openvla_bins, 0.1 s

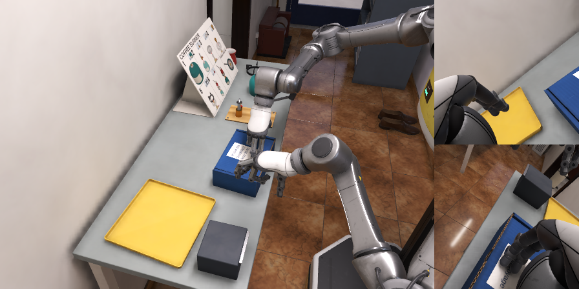R 149 7 1193, 4 67 74, -36 70 -62, 57, tips 13 14 134, 26 87 135, 7 87 135, -11 43 72. L 119 103 958, -22 67 70, 90 42 -11, 104, tips 9 10 133, 25 -108 136, 7 -112 136, -11 -43 71. Base. Camera 875, 0 -76 -65

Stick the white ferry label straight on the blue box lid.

128 128 128 128 128 128 145 128 128 128 128 129 128 128 128 128 128 128 128 128 128 129 128 128 128 255 128 128 128 128 128 128 128 128 128 128 128 128 128 128 128
